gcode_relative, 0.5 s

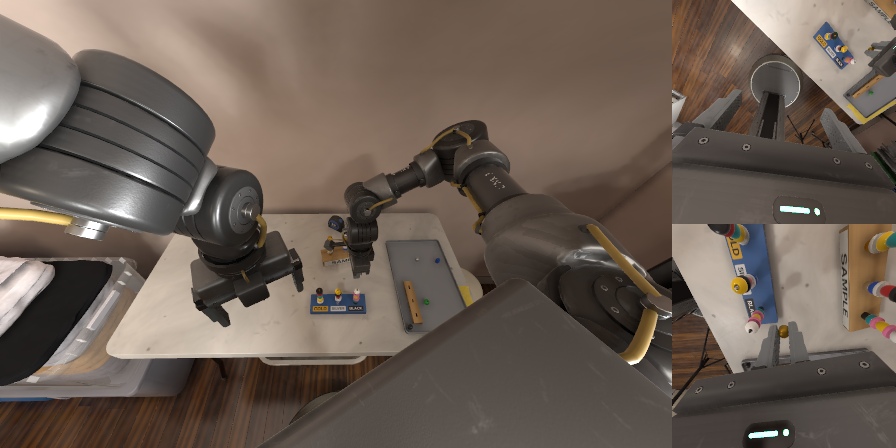R 432 -278 136, 0 0 -100, 94 -35 0, 14. L 317 -10 430, 0 0 -100, 0 -100 0, 110. Base. Camera 120 -38 780, 60 -32 -73, -47 -88 0

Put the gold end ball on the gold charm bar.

T1 G91 G1 X7.6 Y99.8 Z2.9 A-0.3 B0.2 C13.4 S0.0
